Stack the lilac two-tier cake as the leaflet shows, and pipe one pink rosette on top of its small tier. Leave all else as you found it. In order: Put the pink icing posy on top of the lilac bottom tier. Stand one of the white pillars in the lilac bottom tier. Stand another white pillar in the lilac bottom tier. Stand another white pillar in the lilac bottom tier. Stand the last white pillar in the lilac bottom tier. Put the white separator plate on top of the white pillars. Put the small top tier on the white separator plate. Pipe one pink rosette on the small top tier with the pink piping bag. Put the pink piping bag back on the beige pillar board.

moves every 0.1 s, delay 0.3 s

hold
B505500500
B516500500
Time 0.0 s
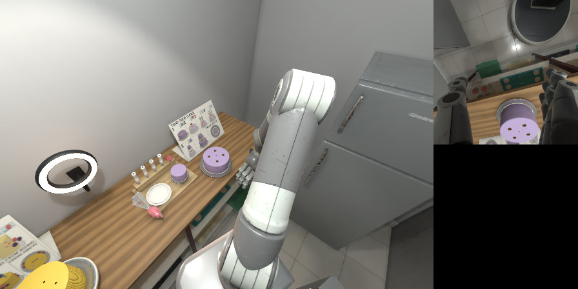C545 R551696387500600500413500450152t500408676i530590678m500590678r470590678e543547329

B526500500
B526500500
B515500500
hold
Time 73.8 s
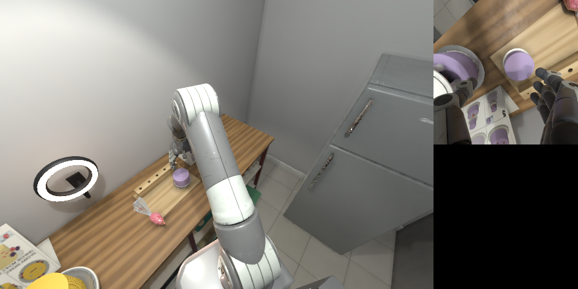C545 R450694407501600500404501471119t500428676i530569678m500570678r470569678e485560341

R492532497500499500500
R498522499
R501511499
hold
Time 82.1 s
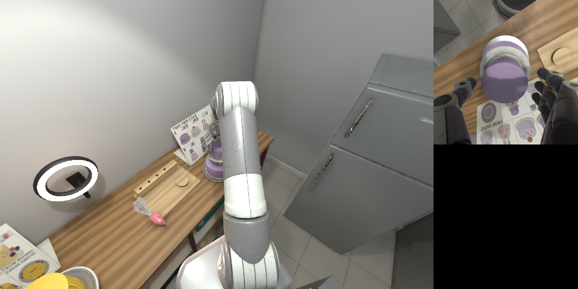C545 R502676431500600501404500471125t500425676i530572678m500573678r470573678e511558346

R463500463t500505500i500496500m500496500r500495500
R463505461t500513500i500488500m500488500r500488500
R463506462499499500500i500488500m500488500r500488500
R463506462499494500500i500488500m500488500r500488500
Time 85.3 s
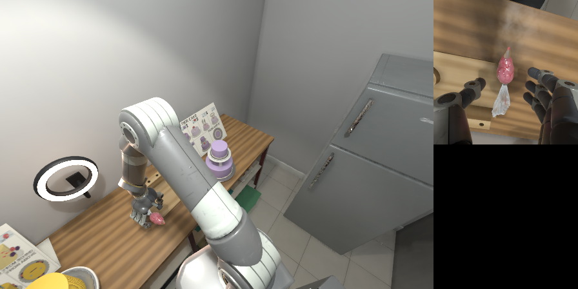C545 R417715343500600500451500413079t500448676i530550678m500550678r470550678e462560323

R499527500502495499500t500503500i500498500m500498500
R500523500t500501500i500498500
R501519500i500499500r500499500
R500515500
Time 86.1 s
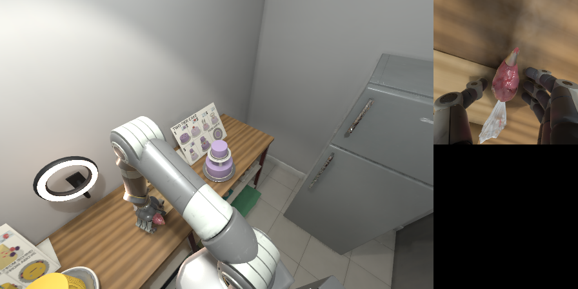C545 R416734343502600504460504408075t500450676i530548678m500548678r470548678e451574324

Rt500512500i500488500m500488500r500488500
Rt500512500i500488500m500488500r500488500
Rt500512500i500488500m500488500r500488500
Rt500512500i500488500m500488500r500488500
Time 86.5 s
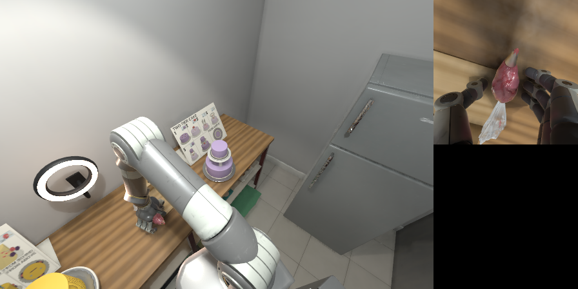C545 R416733343502600504460504408071t500452676i530546678m500546678r470546678e451574324

Rt500501500i500499500m500499500r500499500
Rt500505499i500498500m500498500r500498500
Rt500508498i500496499m500495499r500497499
Rt500510498i500494499r500495499
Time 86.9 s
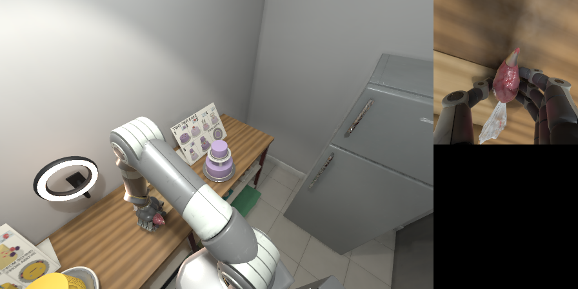C545 R416733343502600504460504408043t500465676i530531678m500532678r470531678e451574324

Rr500496499
Rt500507498i500496499m500495499r500497500
Rt500507498i500496499m500494499
Rr500498500
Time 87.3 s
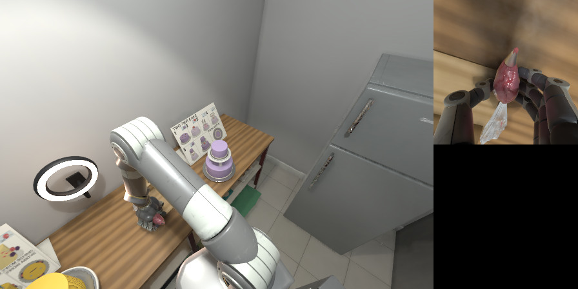C545 R416733343502600504460504408038t500470675i530530678m500531678r470528677e451574324

Rt500506499i500496499
R500498500i500496499
R500491500i500495499m500494499r500499500
R500482500
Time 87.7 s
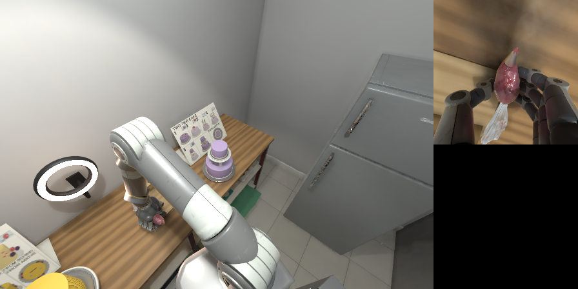C545 R416733343502600504460504408035t500472675i530529678m500530678r470526677e451574324

R502474498t500506499r500499500
R505467496m500494499r500499500
R509458496r500499500
R512452497500500500500i500495500
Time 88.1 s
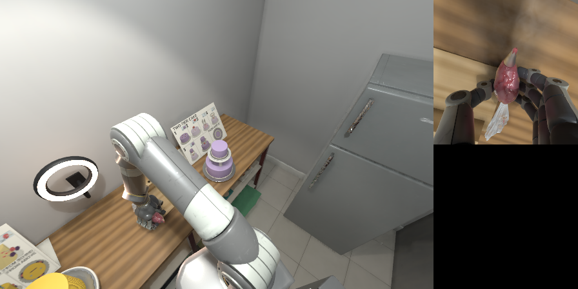C545 R417726343501600504460504408034t500472675i530528678m500529678r470525677e455568323

R516456502502505502500m500494499r500498500
R519465507504510504500t500506498i500495499
R521472512505512506500m500493499
R523475516507514507500
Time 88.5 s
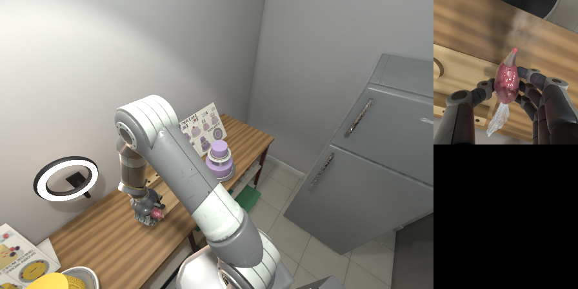C545 R422707342500600506457505410033t500473675i530527678m500529678r470524677e466552317

R525477518507515508500
R525477518507515508500
R525478518507515507500
R525478518508515507500t500506499
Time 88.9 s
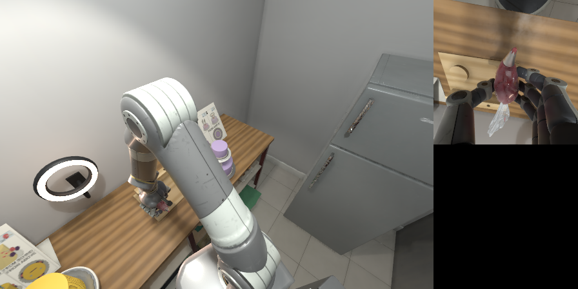C545 R432695349491598516439507421032t500473675i530526678m500528679r470523677e477541308

R525478518508515507500
R524478518507514507500
R525478520507515507500t500505499
R525479521508515507500m500495499
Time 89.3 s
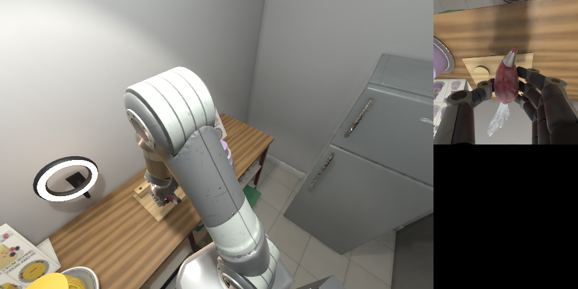C545 R443685357484594530421507439031t500473675i530526678m500528679r470523677e484535298

R524480520508515507500
R522481520508515507500t500504499
R519484518508513504500i500497500
R515488515508510500500m500496499e481505478
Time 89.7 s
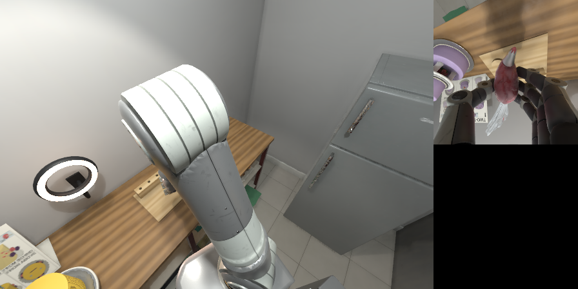C545 R452677365482589542410503456032t500473676i530526678m500528679r470523677e487532290

R512490513508509499500t500503499r500501500e478507479
R515489514509512498500e470511474
R518486518510514498500i500497499e463516470
R519484520511515499500e459522470
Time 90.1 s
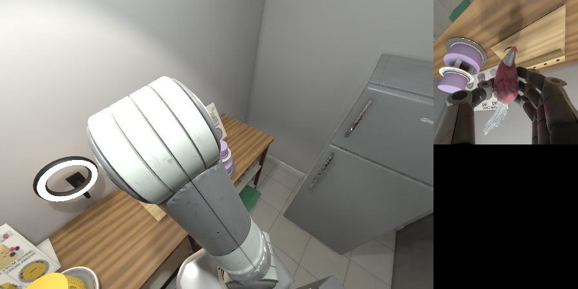C545 R461670373487582556403502475032t500473676i530527679m500528679r470523677e482532279

R519484521511515499500t500504499m500495499r500499500
R519484521511515498500t500505499
R519485521512515498500
R518486522512515499500
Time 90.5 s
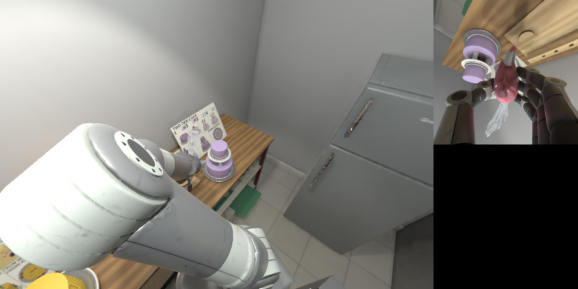C545 R470663382502572569400505498033t500472676i530526678m500528679r470524677e467540268

R518487522511515499500
R520488523511516499500t500504499
R519490524511515498500m500496499
R518491525511515498500
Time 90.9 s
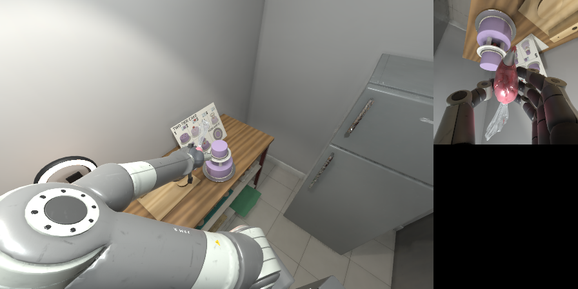C545 R479656392520560578402504521032t500472676i530526678m500528679r470523677e449555261

R519492526511514498500
R520493529512512495500t500503499r500501500
R521495532512510493500
R520497533511509492500e477571526
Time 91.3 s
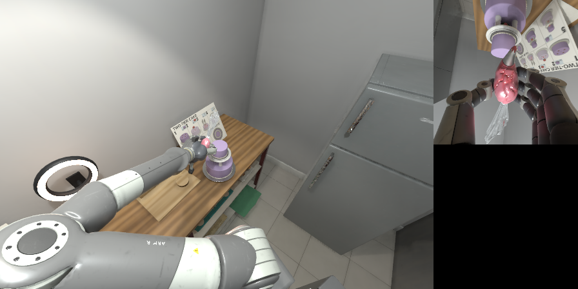C545 R488651404539546580410501544032t500472676i530526678m500528679r470523677e433578263

R520499534511509491500t500504499e484570529
R521501535511509491500t500505499m500495499r500499500e491572533
R521502536512509491500i500496499e499572538
R520504536512509491500e506569538
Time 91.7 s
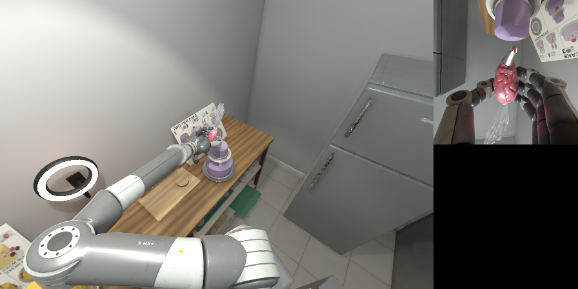C545 R497649418555526579418502557033t500472676i530526678m500528679r470524677e422609275

R518508533511508492500e512565536
R515513526509506494500i500497499
R509519514505503496500t500504499m500496499
R503517504
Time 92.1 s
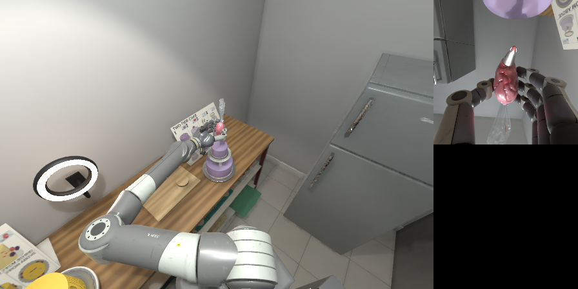C545 R506650434568505573427501568032t500472676i530526678m500528679r470523677e424638291

R501509500r500501500
R500502500
hold
hold
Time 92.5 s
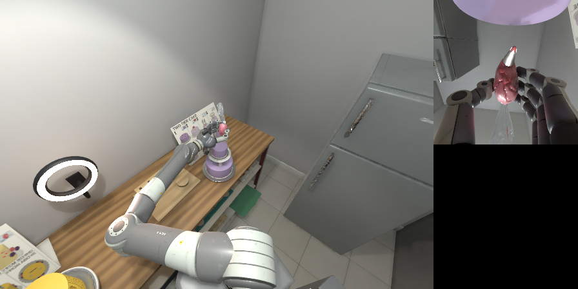C545 R508657438571500571429500571032t500472676i530526678m500528679r470523677e428650295

hold
hold
hold
hold
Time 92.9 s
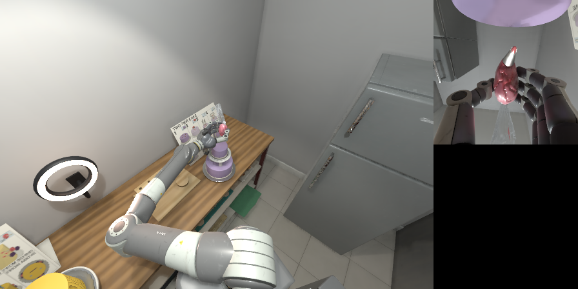C545 R508657438570500571429500570032t500472676i530526678m500528679r470524677e427650295

hold
hold
hold
hold
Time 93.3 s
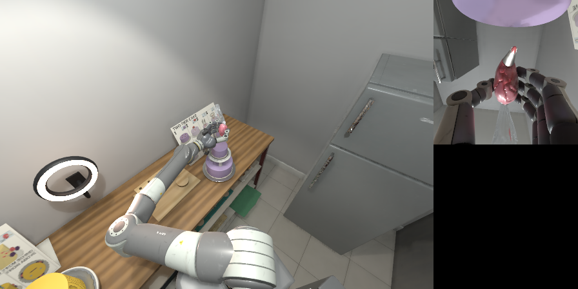C545 R508657438570500571429500570032t500472676i530526678m500528679r470524677e427650295

hold
hold
hold
hold
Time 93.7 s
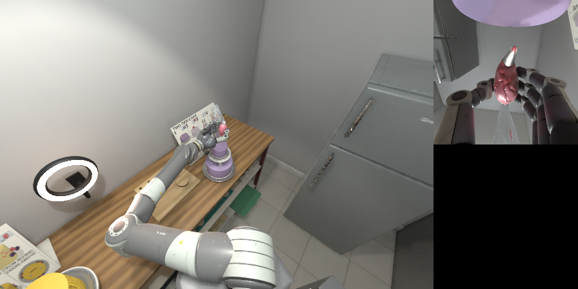C545 R508657438570500571429500570032t500472676i530526678m500528679r470524677e427650295

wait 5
Re498492501
hold
R501502499e498493500
R502508498
R502511498
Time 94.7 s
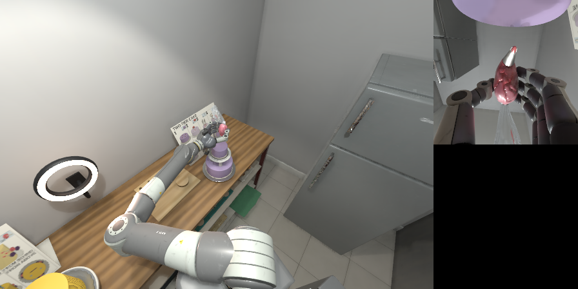C545 R508657438570500571429500570032t500472676i530526678m500528679r470524677e427648296

R502512498
R502509498
R502504499
hold
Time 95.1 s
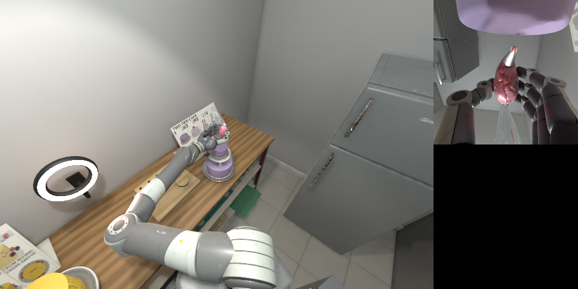C545 R509661437570500571429500570032t500472676i530526678m500528679r470524677e427650295

hold
R500500500
hold
Rt500508498i500495499m500494499r500498500
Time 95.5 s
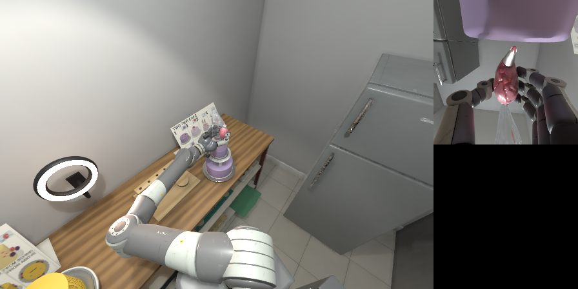C545 R509662437570500571429500570032t500472676i530526678m500528679r470524677e428650295

Rt500514495i500492497m500490497r500494498
R501500499t500521492i500488496m500487496r500491497
Rt500520493m500487496r500492498
R501499499r500493498
R502499499i500490497m500487496
R503500500t500515494r500494498
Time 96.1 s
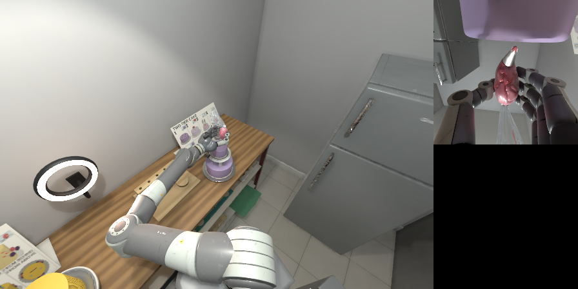C545 R510662436570500571429500570024t500478674i530523677m500526678r470520676e428651295

R504500501i500490497
R503500503i500490497
R501499504m500487497r500494499
R499499505
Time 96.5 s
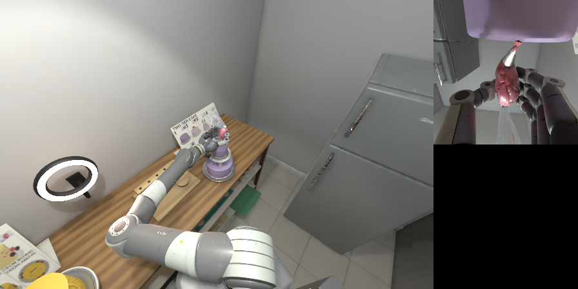C545 R510662436570500571429500570021t500480673i530522677m500525678r470518676e428651295

R497500504
R496500502t500515494i500490497r500494498
R495500501
R495500500m500488496
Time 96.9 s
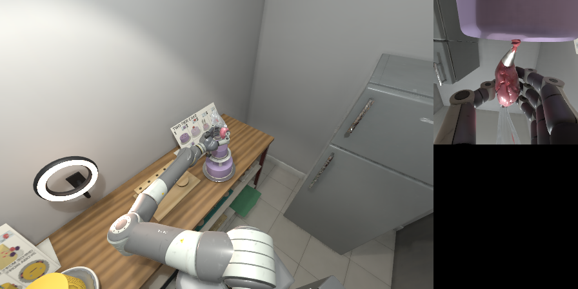C545 R511662438570500571429500570020t500481673i530521677m500524678r470517676e428651297

R495500499
R496500497
R497500496
R498499495m500488496
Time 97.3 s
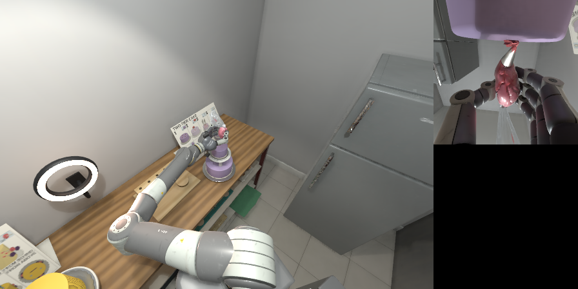C545 R509662438570500571429500570019t500481673i530520677m500523678r470517676e428650296

R500499495
R501500495
R502500495
R503500496t500514495
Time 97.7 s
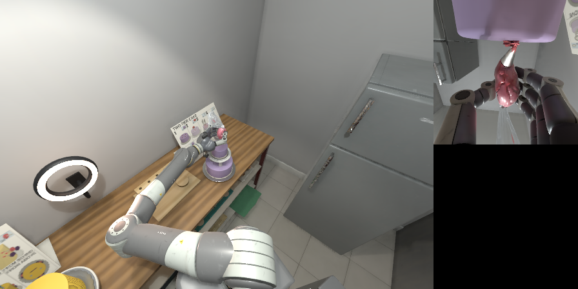C545 R507662437570500571429500570018t500482673i530520677m500523678r470517676e427650294

R504499497e498494499
R505499498
R506500500m500487496r500494498
R505500501t500514494
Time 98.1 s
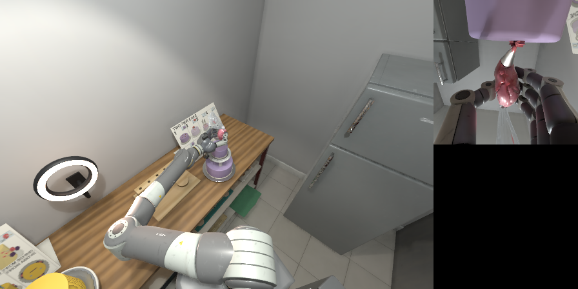C545 R508662435570500571429500570017t500483673i530520677m500523678r470517676e427649293

R504500502
R504500503i500491497
R503500505
R502499505
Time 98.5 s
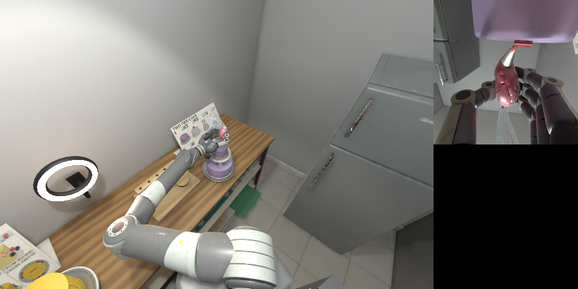C545 R510662435570500571429500570016t500483673i530520677m500523678r470516676e427649294

R500499505
R498499505
R497498504
R496498503
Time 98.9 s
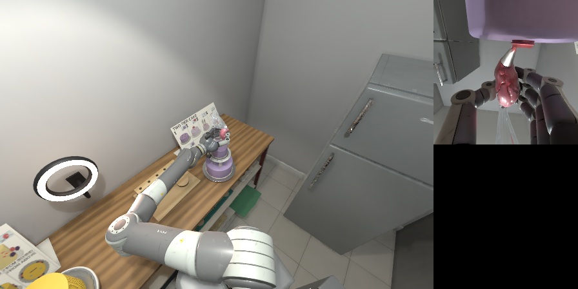C545 R512662437570500571429500570016t500483673i530519677m500522678r470516676e428649296

R495498500
R495498498i500491498
R496497496
R499498496
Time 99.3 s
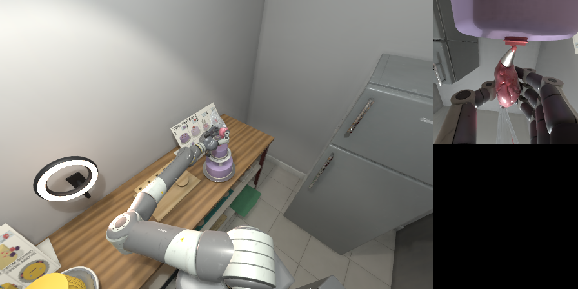C545 R510662438570500571429500570016t500483673i530519677m500522678r470516676e427649297

R502498497i500491497
R503498498
hold
hold
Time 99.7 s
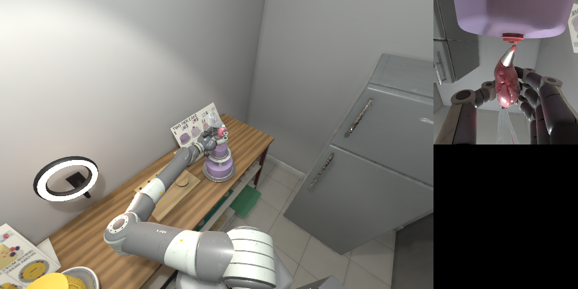C545 R509661437570500571429500570016t500483673i530519677m500522678r470516676e427648296

Rt500514495
hold
Rr500494499
Rt500513495m500488497
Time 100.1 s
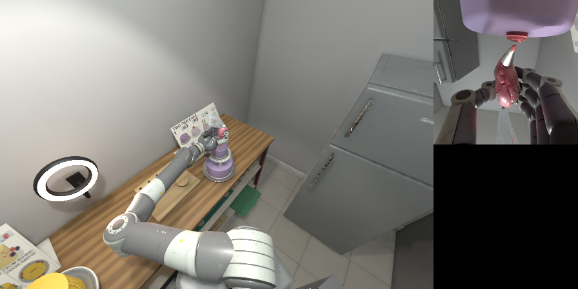C545 R509660437570500571429500570016t500483673i530519677m500522678r470516676e427648295

Rt500509497i500494498m500490498r500497500
R500499500t500506498i500495498m500491498r500498499
Rt500504499i500496499m500492498r500499500
R500498500t500504499i500496499r500499500
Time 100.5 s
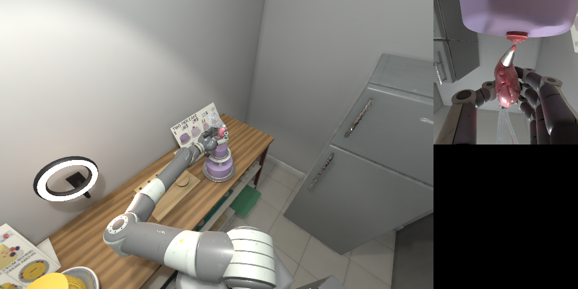C545 R509660437570500571429500570016t500484673i530519677m500522678r470515677e427648295

R500497500t500504499i500496499m500493498r500499500
R501497500t500504499i500496499r500499500
R501496500
R500495500i500496499m500494499r500499500
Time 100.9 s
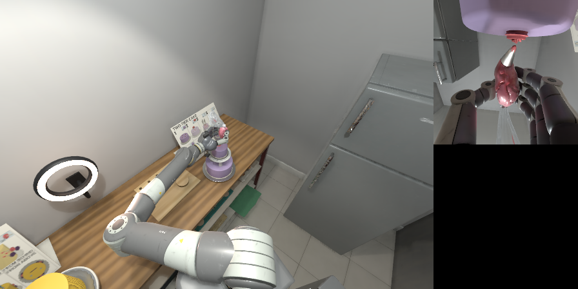C545 R509660437570500571429500570019t500480675i530520678m500523679r470517677e427647295

R500496500t500505499
Ri500496499r500499500
Rm500494498
hold
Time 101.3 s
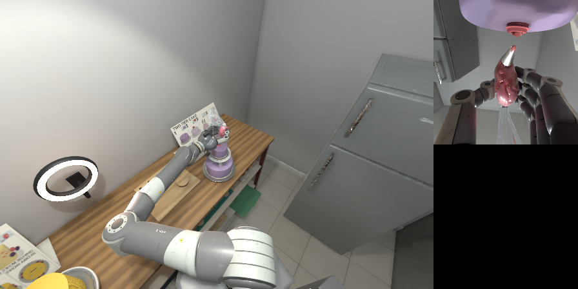C545 R509658437570500571429500570021t500479675i530520678m500523679r470518678e426646296

R500499499r500499499
R498491500
R496480500
R490478490496497503500
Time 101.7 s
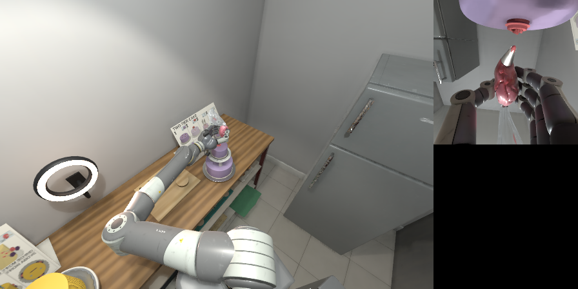C545 R509658437570500571429500570022t500478676i530521679m500523679r470518678e426646295

R484482477492493506500
R481488466490492508500
R480495462488491509500
R480499462487491509500
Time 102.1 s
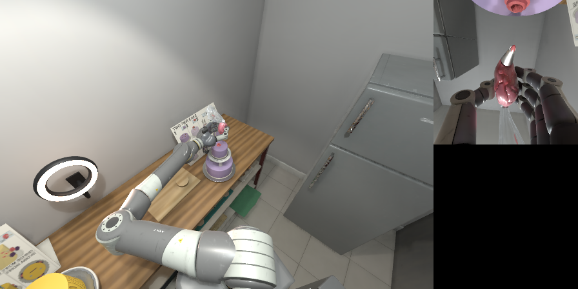C545 R506651433568505573426501568022t500478676i530521679m500523679r470518677e423631289

R480500462487491509500e510430463
R479501463488491509500
R478503465488491509500
R479505469488490507500t500506498
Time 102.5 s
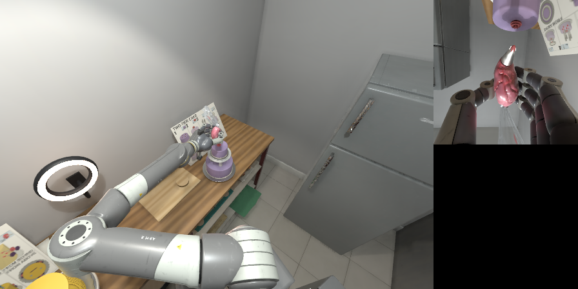C545 R496649417555527579417502556022t500478676i530521679m500523679r470518677e423601272

R482507472488488504500
R482508474488486502500
R482509476489485501500
R482511477489485501500
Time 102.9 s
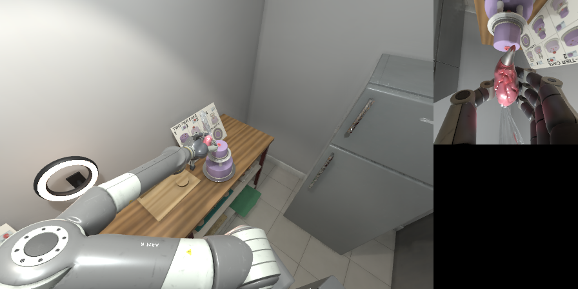C545 R487651402538546580409501542022t500478676i530521679m500523679r470518677e435573261

R481513478489485501500
R480514479489485501500
R481514479489485501500
R481515479488485501500
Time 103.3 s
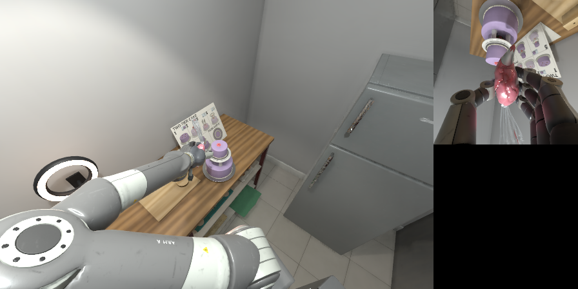C545 R479656392521559578403505522022t500478676i530521679m500523679r470518677e446559259

R480515480488485501500
R481515480488485501500
R481516480489485501500
R481515482490486501500
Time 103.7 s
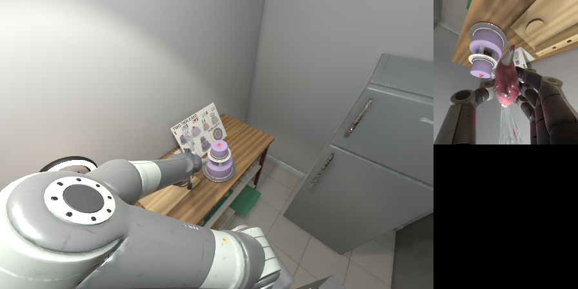C545 R468664381501573568400506495022t500478676i530521679m500523679r470518677e466541266

R483512486491488500500
R486510488492490500500
R487511488493490499500
R485512486493490497500
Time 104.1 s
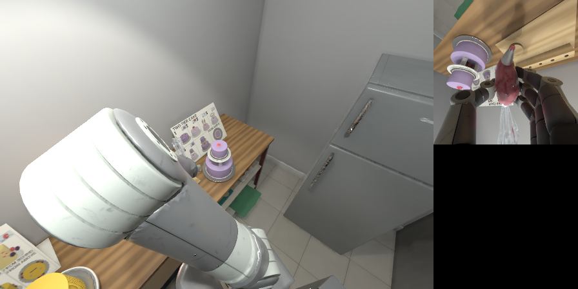C545 R460671372487582555404503473022t500478676i530521679m500523679r470518677e479534278

R482513485493489495500
R482514485494489494500
R483515485494489494500
R482517483494489495500e501505523
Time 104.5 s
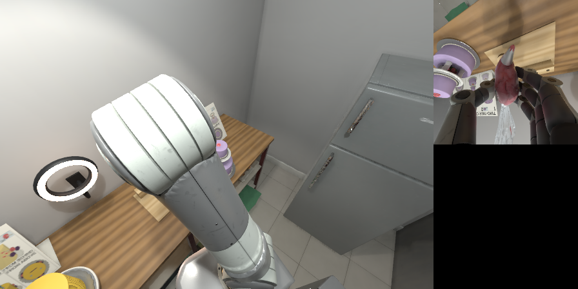C545 R453676366482588544409503458022t500478676i530521679m500523679r470518677e485532288

R479519482493487494500e496508524
R476521481492485493500
R474522481492485492500
R475523481492485492500
